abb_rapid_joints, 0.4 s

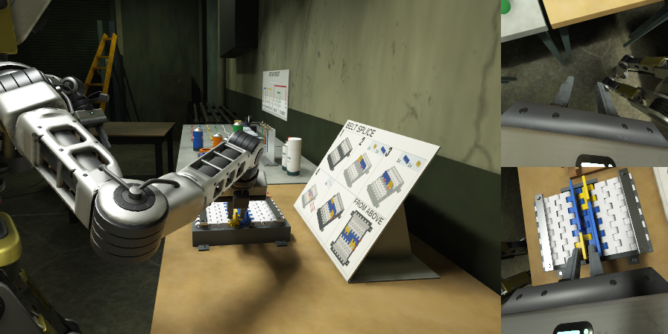R joints 18 62 -17 109 -95 73 -36, 438 -277 913, 28 48 -83, 86 -51 0, 16. L joints 51 102 -54 136 -74 58 -28, 314 280 994, 23 -40 -89, -87 -50 0, 41. Torso joints 420. Base. Camera -40 -901 1217, 62 75 -24, 77 -63 2
T_ROB_R: MoveAbsJ [17.9,61.7,-17.4,108.7,-95.4,72.5,-35.8], vmax, fine, tool0;
T_ROB_R: g_MoveTo 16.0;
T_ROB_L: MoveAbsJ [51.2,101.5,-53.8,135.6,-73.8,58.4,-28.0], vmax, fine, tool0;
T_ROB_L: g_MoveTo 40.5;
Set_torso [419.8];
Set_base [0.0,0.0,0.0];

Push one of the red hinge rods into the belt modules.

T_ROB_R: MoveAbsJ [22.2,64.1,-15.9,112.3,-94.3,76.0,-27.8], vmax, fine, tool0;
Set_base [0.1,0.0,0.0];
